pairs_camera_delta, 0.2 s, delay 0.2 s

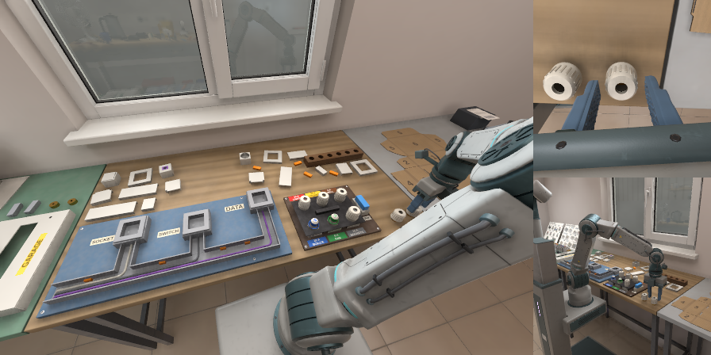R 485 90 624, 0 71 70, 93 -26 26, 45. Base. Camera 550, 0 -71 -70

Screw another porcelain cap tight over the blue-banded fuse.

position x=+0 y=+12 z=+12 | base forward=+0 left=+0 turn_left=+0.0
